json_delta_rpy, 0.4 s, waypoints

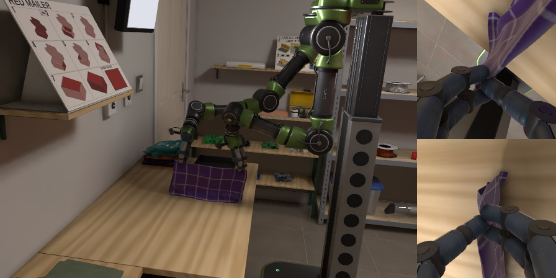R 613 192 152, 13 31 -94, 7 -95 -30, 0, tips 0 -7 145, 12 4 146, -12 3 146. L 361 189 147, -34 17 -92, 46 -82 -33, 0, tips 0 3 144, 12 -6 147, -12 0 145. Base. Camera 249 1693 678, 16 -95 -27, -98 -18 4

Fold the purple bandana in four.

{"right": {"position": {"x": 1.3, "y": -35.3, "z": -15.0}, "rotation": {"roll": 0.9, "pitch": 0.0, "yaw": 0.0}, "thumb": {"thumb_x": 0.0, "thumb_y": 21.3, "thumb_z": -11.8}, "index": {"index_x": 0.0, "index_y": -15.9, "index_z": -8.3}, "middle": {"middle_x": 0.0, "middle_y": -15.9, "middle_z": -8.5}}, "left": {"position": {"x": 1.3, "y": -35.3, "z": -10.0}, "rotation": {"roll": 1.2, "pitch": 0.0, "yaw": -0.1}, "thumb": {"thumb_x": 0.0, "thumb_y": -20.1, "thumb_z": -12.5}, "index": {"index_x": 0.0, "index_y": 18.6, "index_z": -9.3}, "middle": {"middle_x": 0.0, "middle_y": 11.7, "middle_z": -6.7}}, "base": {"forward": -0.1, "left": 0.3, "turn_left": 0.0}}
